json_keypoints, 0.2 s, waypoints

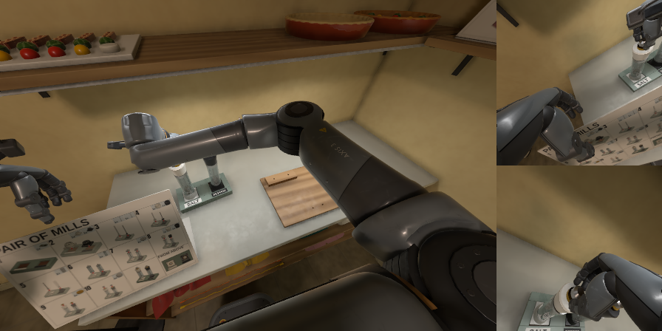R 607 120 262, 0 0 -100, 98 -21 0, 25, tips 16 26 123, 25 68 124, 6 67 124, -13 42 57. L 433 356 336, -34 -9 -94, -90 -26 35, 59, tips 17 -9 124, 27 -85 125, 6 -85 125, -16 -85 121. Base. Head -16 47. Camera 127 -21 681, 66 -19 -73, -28 -96 0
{"right": {"points": [606.9, 120.5, 381.8, 585.1, 124.9, 261.8, 629.0, 115.2, 261.9], "thumb": [16.2, 25.9, 123.4], "index": [25.4, 67.8, 124.5], "middle": [5.6, 66.8, 124.0], "ring": [-13.5, 41.9, 57.4]}, "left": {"points": [473.7, 366.6, 448.7, 397.5, 345.9, 350.0, 469.1, 366.5, 322.4], "thumb": [16.6, -8.8, 123.9], "index": [27.0, -84.5, 124.8], "middle": [5.6, -84.9, 124.7], "ring": [-16.0, -85.0, 120.7]}, "base": [0.0, 0.0, 0.000], "head": [-0.280, 0.820]}

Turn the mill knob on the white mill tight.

{"right": {"points": [606.6, 119.5, 381.6, 582.4, 113.9, 261.6, 631.6, 124.5, 261.7], "thumb": [16.4, 23.6, 123.5], "index": [25.3, 70.1, 124.6], "middle": [5.6, 70.6, 124.2], "ring": [-13.5, 39.9, 63.4]}, "left": {"points": [473.9, 366.2, 449.2, 397.5, 345.5, 350.6, 469.4, 366.3, 322.8], "thumb": [16.7, -8.5, 123.8], "index": [27.1, -84.7, 124.8], "middle": [5.6, -85.1, 124.7], "ring": [-16.1, -85.2, 120.7]}, "base": [0.1, 0.0, 0.000]}
